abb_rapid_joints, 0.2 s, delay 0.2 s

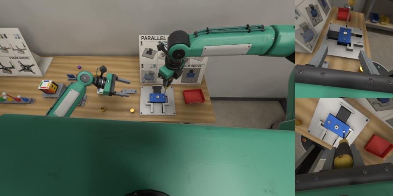R joints 90 32 -99 120 86 -82 -136, 450 -76 206, -1 0 -100, 71 -70 -1, 33. L joints 3 37 -16 117 92 -69 119, 444 134 133, 6 -90 -43, -100 -6 0, 74. Torso joints 708. Base. Head 4 63. Camera 118 5 678, 45 3 -89, 6 -100 0
T_ROB_R: MoveAbsJ [90.1,31.8,-98.6,120.4,86.0,-82.3,-136.5], vmax, fine, tool0;
T_ROB_R: g_MoveTo 32.6;
T_ROB_L: MoveAbsJ [3.0,36.7,-16.1,116.6,92.0,-69.0,118.9], vmax, fine, tool0;
T_ROB_L: g_MoveTo 73.8;
Set_torso [707.5];
Set_base [0.0,0.0,0.0];
Set_head [3.6,63.0];

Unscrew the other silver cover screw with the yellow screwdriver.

T_ROB_R: MoveAbsJ [89.7,30.6,-96.5,120.1,86.6,-83.9,-103.7], vmax, fine, tool0;
T_ROB_R: g_MoveTo 0.2;
Set_base [0.1,-0.2,0.0];
Set_head [3.4,62.9];
